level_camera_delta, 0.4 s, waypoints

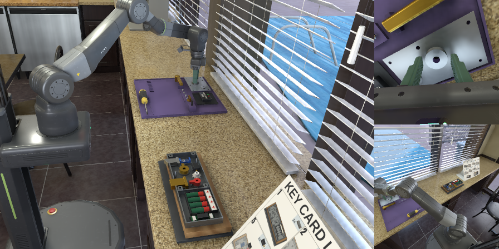R 75 630 1528, 0 100 0, 16 0 99, 48. Base. Camera 1544, 3 51 86, 100 -5 0

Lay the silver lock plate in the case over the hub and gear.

R500511500500500500500 B500500500
